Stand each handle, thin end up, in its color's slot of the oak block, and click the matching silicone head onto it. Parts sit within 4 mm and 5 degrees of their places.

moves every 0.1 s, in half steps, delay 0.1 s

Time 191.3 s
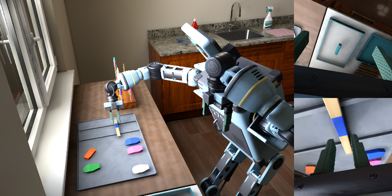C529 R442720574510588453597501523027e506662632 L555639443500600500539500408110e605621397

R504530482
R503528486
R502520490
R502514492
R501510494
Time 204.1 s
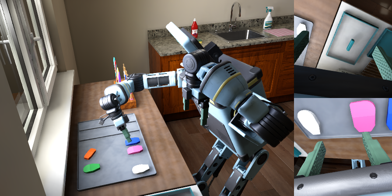C529 R467705510538591483482526595064e475664591 L538639453500600500539500408110e588621408

R506518413522494501500
R507516430518496500500
R508514442514496501500
R506512452512496502500
R508512461510496502500
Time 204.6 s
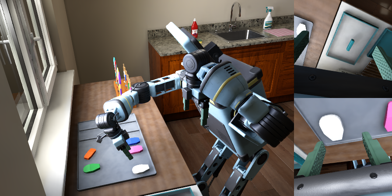C529 R469710488540592503478506597064e485662554 L538639453500600500539500408110e588621408

R510516471506498501500
R513528486
R514536501502500500500
R507526506
hold
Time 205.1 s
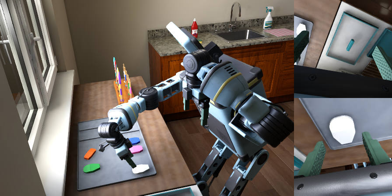C529 R473716482539592509477501597064e494664542 L539639453500600500539500408110e588621408

hold
hold
R508510500
R518518502e484504519
R520520502
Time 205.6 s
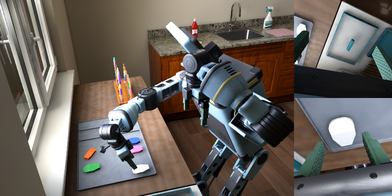C529 R474717482539592509477501597064e493665543 L538639453500600500539500408110e588621408

R516520501498500500500
R518528502
R516530503
R512528502
R508522502
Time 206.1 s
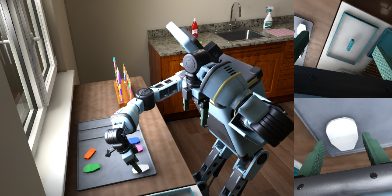C529 R479724483539592508476501597064e489668548 L538639453500600500539500408110e588620408

R508516502
R504510501
R502504500
hold
hold
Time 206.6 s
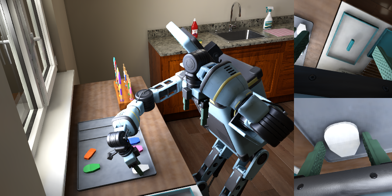C529 R480728483539592508476501597064e489670549 L538639453500600500539500408110e588620408

hold
R500500500500500500460
R500500500500500500460
R500500500500500500460
R500500500500500500490
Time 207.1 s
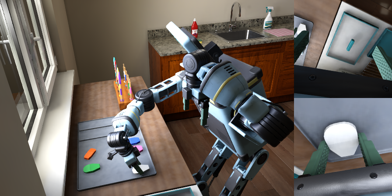C529 R480728483539592508477502597050e489670549 L538639453500600500539500408110e588620408

R500484500500500500490
R500456500500500500490
R499444514496502499490
R498454538490504498500
R498464559484506497500
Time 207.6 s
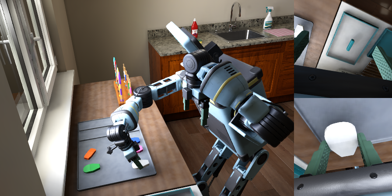C529 R480719485539592506477504597048e487666552 L539639453500600500539500408110e588620408

R500466576480506498500
R500464586478506497500
R500460598474508499500
R500458606472508498500
R499458610471508500500
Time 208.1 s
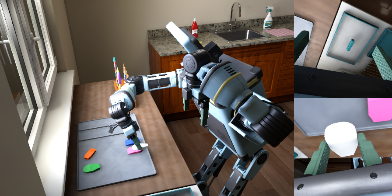C529 R480709508540590484484524596048e475665587 L538639453500600500539500408110e588620408

R499458610471506502500
R497456610471506502500
R497454612471506504500
R497454612472504506500
R495454611472504508500
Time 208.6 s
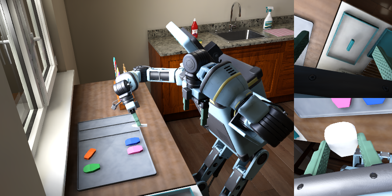C529 R479697538535584458488549586048e482666629 L538639453500600500539500408110e588620408

R495456611474504509500e588482619
R495456611475504511500e596476606
R493456611477504514500
R491456611478504516500
R491456612480502518500
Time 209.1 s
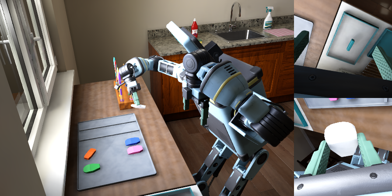C529 R477685568524574437484567573048e506661661 L538639453500600500539500408110e588620408

R491456612480502518500
R489458612483504521500e597484543
R486460614485506521500
R486460614487506524500
R484462615490506527500
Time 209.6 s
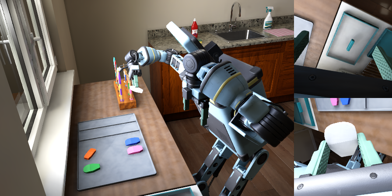C529 R474674599507566425473574562048e534656675 L538639453500600500539500408110e588620408

R484466615494506529500
R482468617496508530500e547508508
R477470618500510531500
R475472617502512531500
R475476619505514534500
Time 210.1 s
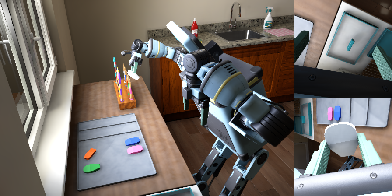C529 R468665631483561422458567561048e550656678 L538639453500600500539500408110e588620408

R475478621509516535500
R472482625511518535500e512508501
R470486624513520535500e508514500
R468490624515522534500e500512500
R465490626519524535500
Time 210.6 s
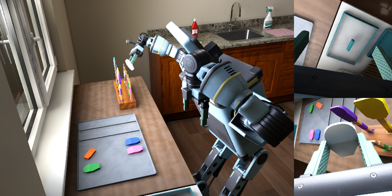C529 R461659665452556433450545574048e555658679 L538639453500600500539500408110e588621408

R465494626520526533500
R465498630522528531500
R465504630522530531500
R465506628522532529500e484512499
R467510626523532527500e476514499
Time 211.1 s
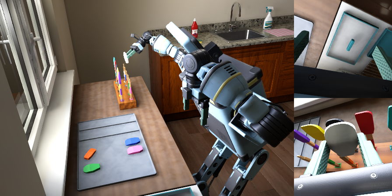C529 R452659700422547459462516591048e553659679 L538639453500600500539500408110e588621408

R469514620521530525500e470508498
R470524586515524517500e474508499
R470536535e482516496
R477532503
hold
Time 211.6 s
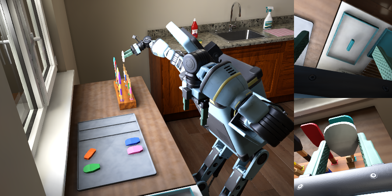C529 R445665721410538480479500598050e547662678 L538639453500600500539500408110e588621408

hold
hold
hold
hold
R498500498
R498500498
